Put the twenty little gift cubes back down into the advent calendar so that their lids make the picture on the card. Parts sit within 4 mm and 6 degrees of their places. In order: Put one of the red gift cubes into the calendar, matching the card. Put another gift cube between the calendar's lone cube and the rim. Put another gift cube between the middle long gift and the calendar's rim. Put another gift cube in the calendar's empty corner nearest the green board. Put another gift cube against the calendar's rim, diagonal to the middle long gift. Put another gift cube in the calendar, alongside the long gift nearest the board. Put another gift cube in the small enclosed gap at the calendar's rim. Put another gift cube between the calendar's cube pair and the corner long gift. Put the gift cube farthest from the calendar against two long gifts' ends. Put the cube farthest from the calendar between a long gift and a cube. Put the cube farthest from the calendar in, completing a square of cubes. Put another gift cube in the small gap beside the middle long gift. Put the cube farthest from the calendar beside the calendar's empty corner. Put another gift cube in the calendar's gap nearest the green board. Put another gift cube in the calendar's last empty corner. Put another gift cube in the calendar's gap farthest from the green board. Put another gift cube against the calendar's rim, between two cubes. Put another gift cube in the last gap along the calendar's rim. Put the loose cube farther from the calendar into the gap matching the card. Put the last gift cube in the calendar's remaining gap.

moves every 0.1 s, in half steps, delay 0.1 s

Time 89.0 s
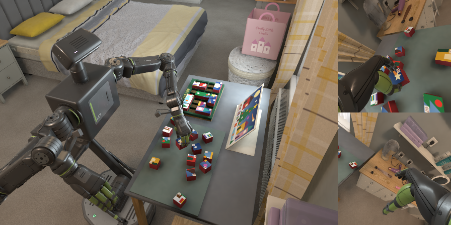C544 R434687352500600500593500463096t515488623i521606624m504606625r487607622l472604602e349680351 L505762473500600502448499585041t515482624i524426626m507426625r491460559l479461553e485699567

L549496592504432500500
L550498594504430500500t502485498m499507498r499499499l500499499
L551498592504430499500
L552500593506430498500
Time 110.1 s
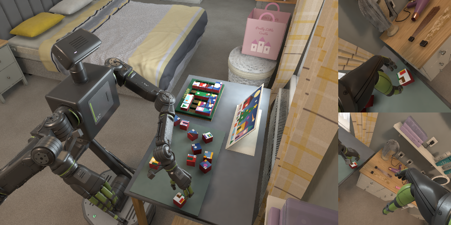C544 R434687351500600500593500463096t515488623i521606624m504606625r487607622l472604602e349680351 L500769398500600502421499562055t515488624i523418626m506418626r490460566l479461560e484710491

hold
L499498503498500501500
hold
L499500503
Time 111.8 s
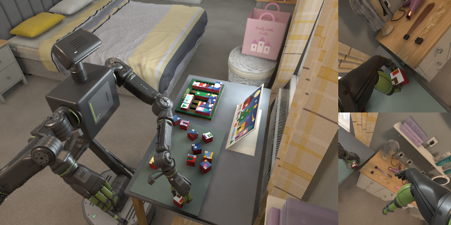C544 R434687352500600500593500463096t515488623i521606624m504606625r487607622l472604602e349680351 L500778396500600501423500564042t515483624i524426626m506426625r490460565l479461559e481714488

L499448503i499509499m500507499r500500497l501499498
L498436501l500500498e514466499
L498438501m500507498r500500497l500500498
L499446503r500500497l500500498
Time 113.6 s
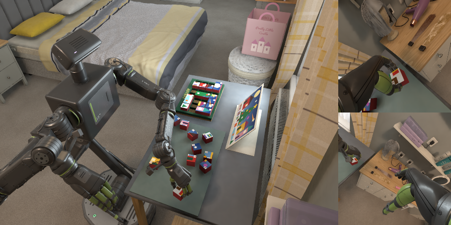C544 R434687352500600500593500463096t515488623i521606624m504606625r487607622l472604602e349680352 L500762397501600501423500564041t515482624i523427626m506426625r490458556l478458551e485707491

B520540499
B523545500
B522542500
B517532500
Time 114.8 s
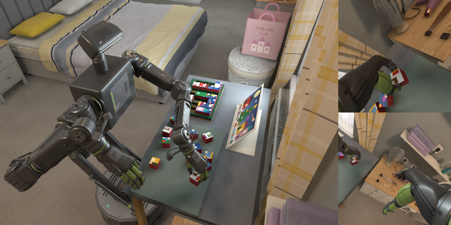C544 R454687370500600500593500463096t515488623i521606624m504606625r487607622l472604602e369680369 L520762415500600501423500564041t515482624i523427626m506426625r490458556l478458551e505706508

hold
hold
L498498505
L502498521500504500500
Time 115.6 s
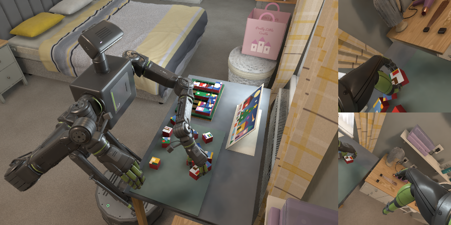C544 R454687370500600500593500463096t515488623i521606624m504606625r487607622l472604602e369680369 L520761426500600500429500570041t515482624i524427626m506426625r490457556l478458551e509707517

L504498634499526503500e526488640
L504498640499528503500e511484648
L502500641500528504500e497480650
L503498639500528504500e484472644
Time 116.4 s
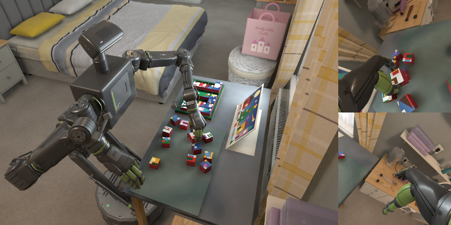C544 R454687370500600500593500463096t515488623i521606624m504606625r487607622l472604602e369680369 L522761483496600498461500592041t514482624i524427625m506426625r490457556l478458551e509699578

L507498642497528503500t502485498
L506498640497528503500
L506498640499530503500
L506498640499530503500
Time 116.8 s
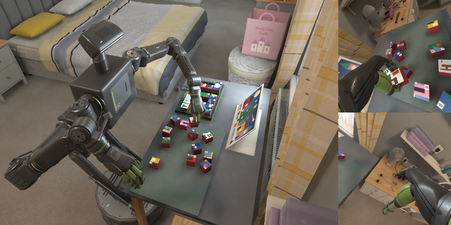C544 R454687370500600500593500463096t515488623i521606624m504606625r487607622l472604602e369680369 L524761513494600498481501598041t515482624i524427625m506427625r490457556l478458551e494692601

L505498638497528503500
L506500640496528501500
L506500640496528501500
L506498640497528503500
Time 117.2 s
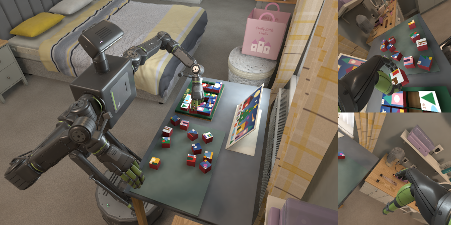C544 R454687370500600500593500463096t515488623i521606624m504606625r487607622l472604602e369680369 L525761542493600497502503600041t515482624i524427625m506427625r490457556l478458551e481688612

L506498640497528503500
L508500639496528501500
L507504637496528501500t503484498
L506506623497526503500
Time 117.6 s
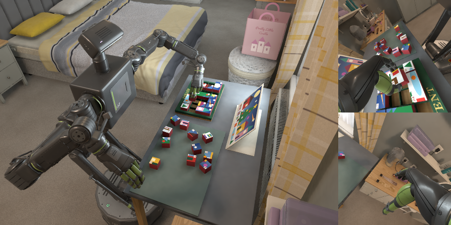C544 R454687370500600500593500463096t515488623i521606624m504606625r487607622l472604602e369680369 L526761572491599496522506597041t515482624i524427625m506427625r490457556l478458551e475686616

L505508605499522503500
L503508578500516500500
L501506551500510500500
L501504525
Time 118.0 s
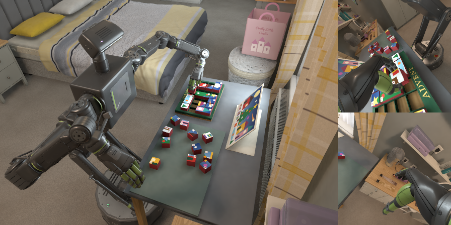C544 R454687370500600500593500463096t515488623i521606624m504606625r487607622l472604602e369680369 L527763592489599495535508593041t516482625i524427625m506427625r490457556l478458551e477688614

hold
Lt500485497m500506499
hold
hold
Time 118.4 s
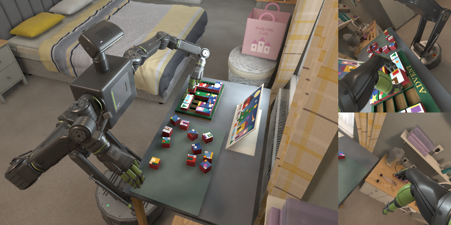C544 R454687370500600500593500463096t515488623i521606624m504606625r487607622l472604602e369680369 L527764594489599496537508593041t516482625i524427625m506426625r490457556l478458551e478688613

hold
hold
L499498498
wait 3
L497512499
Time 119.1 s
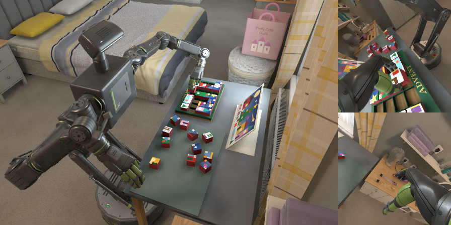C544 R454687370500600500593500463096t515488623i521606624m504606625r487607622l472604602e369680369 L527764594489599496537508593041t515482625i524427625m507426625r490457556l478458551e479688613

L495526498501500497500
L495530498
L497526499
L501520502
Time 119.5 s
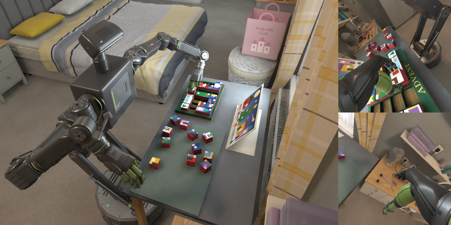C544 R454687370500600500593500463096t515488623i521606624m504606625r487607622l472604602e369680369 L527769594490599496537507593041t515482625i524427625m507426625r490457556l478458551e479689613

L503514503
L505510502
L504508500501500497500
L497506499503500492500t502485497
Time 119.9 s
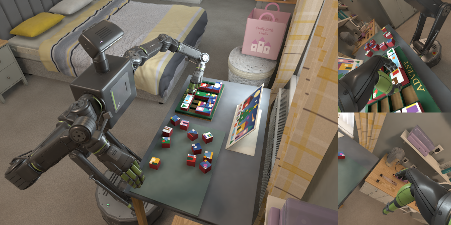C544 R454687370500600500593500463096t515488623i521606624m504606625r487607622l472604602e369680369 L528772594490599496537507593041t515482625i524427625m507426625r490457556l478458551e481692612

L492504497506500487500
L490502496507500484500
L490500496506500487500
L493500498503500492500
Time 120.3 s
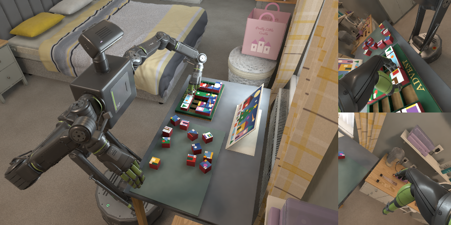C544 R454687370500600500593500463096t515488623i521606624m504606625r487607622l472604602e369680369 L527774594499600500537500593041t516482624i524426625m507426625r490457556l478458551e477689614

hold
hold
Lt501488498i499506499m499505498
L499498498t500496500i500502500m500502500
Lt500501500i500499500m500499500
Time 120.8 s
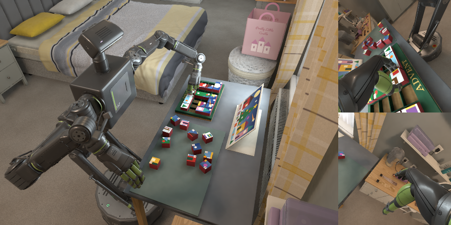C544 R454687370500600500593500463096t515488623i521606624m504606625r487607622l472604602e369680369 L526774594501600501537499593041t516482624i524427625m506426625r490457556l478458551e475688615

Lt500503500i500496500m500496500
Lt500503500i500495500m500496500
hold
Lm500498500
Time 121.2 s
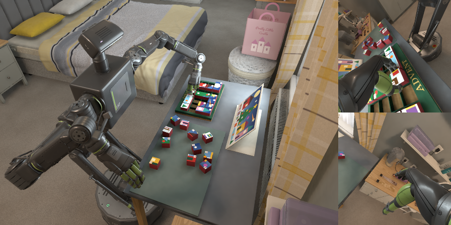C544 R454687370500600500593500463096t515488623i521606624m504606625r487607622l472604602e369680369 L526774594501600501537499593046t515486625i524426625m506423625r490457556l478458551e475688615

Lt500500499i501496500
L499498498t500503500i500491500m500494500r500501501l500501501
L499488498t500502500r500500503
L499476496i499497500m500497500r500502506l501502505
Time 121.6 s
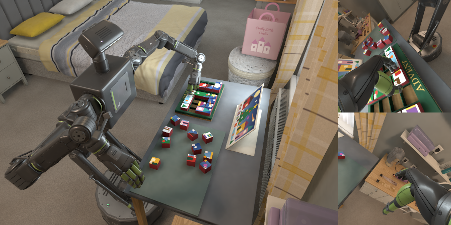C544 R454687370500600500593500463096t515488623i521606624m504606625r487607622l472604602e369680369 L526774594501600501537499593051t515487624i525420625m506421625r490457556l478459551e475688615

L494468485i500501500r500501503l501501504
L491466467r500503504
L484474438i500501500r500501505l500500502
L477482410
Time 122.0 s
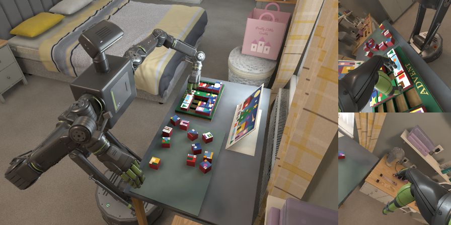C544 R454687370500600500593500463096t515488623i521606624m504606625r487607622l472604602e369680369 L525768590501600501537499593056t515489624i524418625m506418625r490459561l478460555e473685617

L471490389r500500502l500500502
L467496380r500500501
L465498374l500500502
L465498374
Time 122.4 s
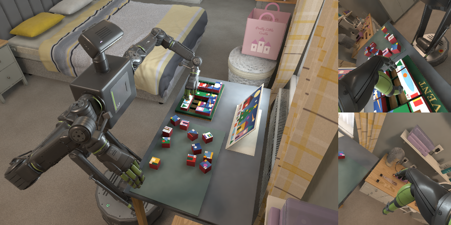C544 R454687370500600500593500463096t515488623i521606624m504606625r487607622l472604602e369680369 L520766568501600502537498593056t515489624i524418625m506418625r490460566l478461558e472684617

L461498375498500501500l501500501
L460498378l501500501
L460498376e547528471
L458498379e554530462
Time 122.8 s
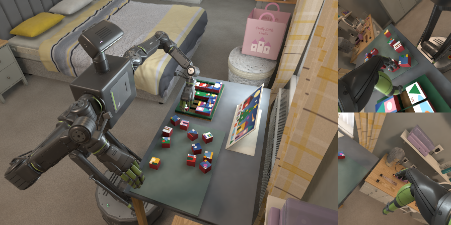C544 R454687370500600500593500463096t515488623i521606624m504606625r487607622l472604602e369680369 L511766541501600501537499593056t515489624i524418625m506418625r490460566l479461559e478689613

L455498380e559532453
L451498382498500501500
L451498382
L446498381
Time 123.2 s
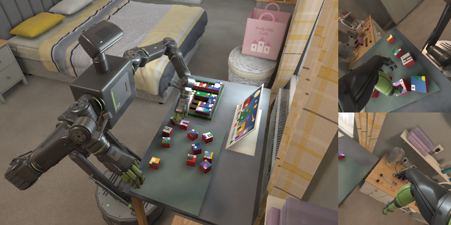C544 R454687370500600500593500463096t515488623i521606624m504606625r487607622l472604602e369680369 L502766515501600501538499593056t515489624i524418625m506418625r490460566l479461560e491696604

L445498384500500500500
L444498385
L440498386498500501500
L439498389e540540385
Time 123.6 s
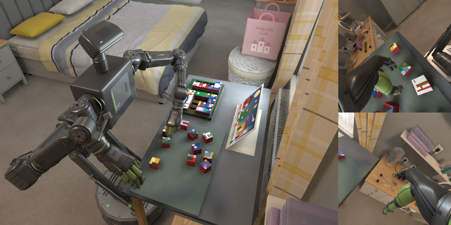C544 R454687370500600500593500463096t515488623i521606624m504606625r487607622l472604602e369680369 L490766489501600501538499593056t515489624i524418625m506418625r490460566l479461560e504706584

L439500389
L439502391
L442508403
L450512417498502501500
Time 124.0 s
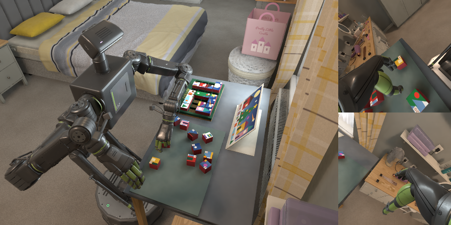C544 R454687370500600500593500463096t515488623i521606624m504606625r487607622l472604602e369680369 L477766465501600501538499593056t515489624i524418625m506418625r490460566l479461560e510715558

L463514439
L476510462
L488504485
L495502498
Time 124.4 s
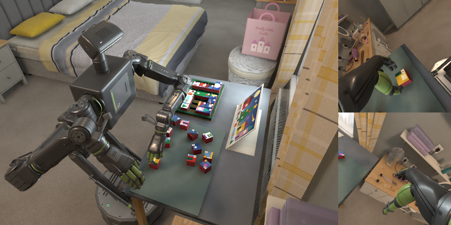C544 R454687370500600500593500463096t515488623i521606624m504606625r487607622l472604602e369680369 L469769450500600500539500592056t515488624i524418625m506418625r490460566l479461560e509720542

hold
L499498503
hold
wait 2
L500498504
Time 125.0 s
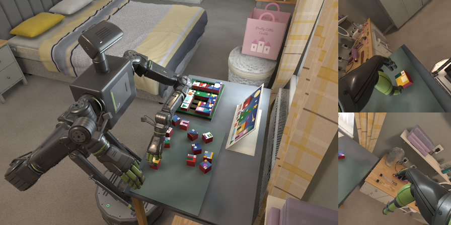C544 R454687370500600500593500463096t515488623i521606624m504606625r487607622l472604602e369680369 L468770450500600500539500592056t515488624i524418625m506418625r490460566l479461560e508721541

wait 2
L499498503
hold
L499506503
L498518505500498500500
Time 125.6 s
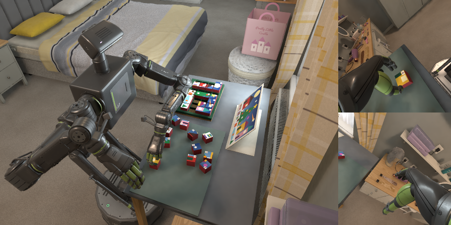C544 R454687370500600500593500463096t515488623i521606624m504606625r487607622l472604602e369680369 L468770450500600500539500592056t515488624i524418625m506418625r490460566l479461560e508721542

L498530505
L499534503
L499528503t500495500i500505500m500505500
L499518503
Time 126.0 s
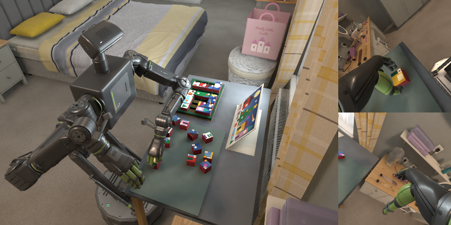C544 R454687370500600500593500463096t515488623i521606624m504606625r487607622l472604602e369680369 L468776450500600500538500593055t515488624i524418625m506418625r490460566l479461560e507724542

L499510503t500495500i500505500m500505500
Lt500496500i500505500m500505500
Lt500496500i500505500m500505500
Lt500501500i500501500m500505500
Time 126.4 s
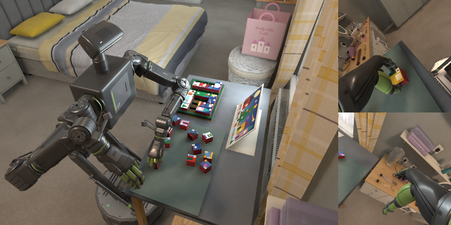C544 R454687370500600500593500463096t515488623i521606624m504606625r487607622l472604602e369680369 L468778450500600500538500593044t515483625i524425625m506425625r490460566l479461560e506725543

Lt500495499i500501500m500501499r500500499
L501490502t500489498i499503499m500503498r500500497l500500498
L499474503t501484497i499506499m500505498
L498458501t501486498r500500497l501500497
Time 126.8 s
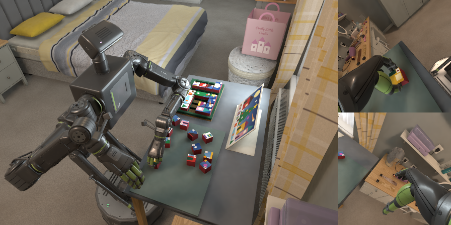C544 R454687370500600500593500463096t515488623i521606624m504606625r487607622l472604602e369680369 L468777451500600500538500593042t515482624i524425625m506425625r490460564l479461558e506725543

L498444501t501486498i499508499m500507499r500500497
L507440506500496500500r500500497l501500498e518468497
L519450516500488500500r500500497l500500498
L543462528500474500500r500500497l500500498
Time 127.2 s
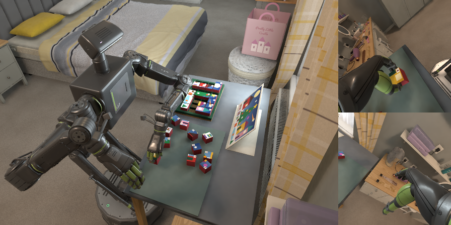C544 R454687370500600500593500463096t515488623i521606624m504606625r487607622l472604602e369680369 L469766451500600500536500593041t515481624i523426625m507426625r490460561l479461556e509720542

L568476542501458502500
L587486552499444503500i500507499r500499498l500499498
L600494562499434503500
L601498565501432502500
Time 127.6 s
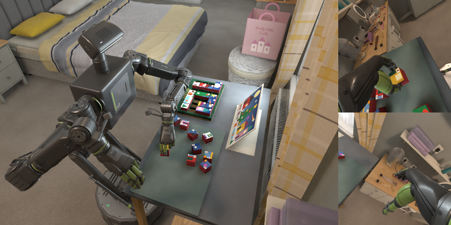C544 R454687370500600500593500463096t515488623i521606624m504606625r487607622l472604602e369680369 L485762460499600499502501600041t515481624i524426625m507426625r491460558l479460553e510717555

L600500568501432504500m499507498r499499498l500499498
L594500570501432504500
L589498572501432502500
L581498575501430502500r500498499e481490550
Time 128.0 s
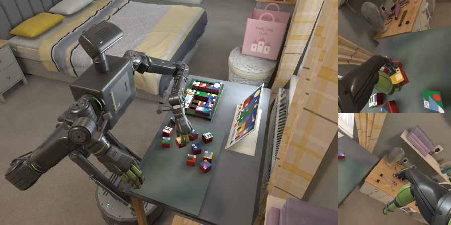C544 R454687370500600500593500463096t515488623i521606624m504606625r487607622l472604602e369680369 L506762474496600499453499588041t515481624i524426625m506426625r490459556l478459551e505717571

L577500579503430503500
L569498582503430503500
L560498586503430503500
L551500590503432503500
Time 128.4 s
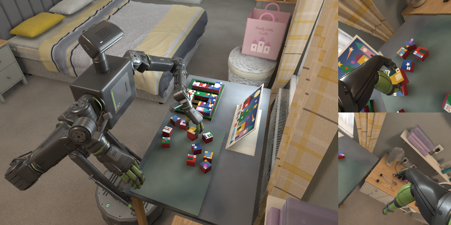C544 R454687370500600500593500463096t515488623i521606624m504606625r487607622l472604602e369680369 L522762491495600498415497553041t515481624i524426625m506426625r490457556l478459551e501715581

L542500591504432505500
L533498594504430505500e486486529
L526498597504432505500e486484529
L519500602504432505500e482484531
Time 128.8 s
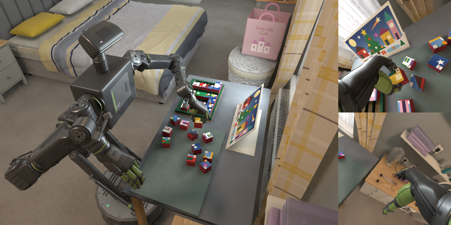C544 R454687370500600500593500463096t515488623i521606624m504606625r487607622l472604602e369680369 L531762511493600497400493504041t515481624i524426625m506426625r490457556l478459551e497713589

L512500605506432504500
L504498608506430504500
L499500610507430506500
L493500613507432506500
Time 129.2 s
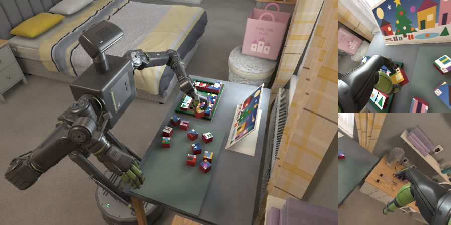C544 R454687370500600500593500463096t515488623i521606624m504606625r487607622l472604602e369680369 L534762533492600496412491454041t515481624i524426625m506426625r490457556l478459551e493710596

L489502614507432506500
L486504607507436506500
L486506596507442506500
L488506578504454505500
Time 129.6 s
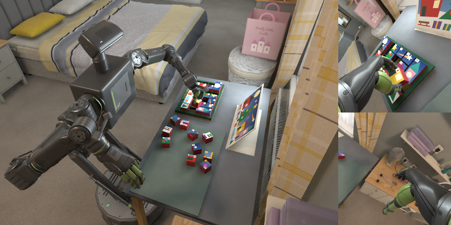C544 R454687370500600500593500463096t515488623i521606624m504606625r487607622l472604602e369680369 L532762556490599496444491418041t515481624i524426625m506426625r490457556l478459551e487705604

L492506555503468503500
L495504532503482503500
L496502512501492502500
L499500503500498500500
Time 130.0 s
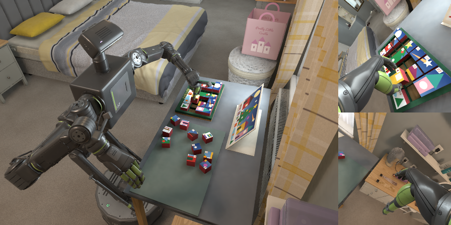C544 R454687370500600500593500463096t515488623i521606624m504606625r487607622l472604602e369680369 L530764567489599496463492407041t515481624i524426625m506426625r490457556l478459551e484702607

hold
hold
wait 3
L499500498
hold
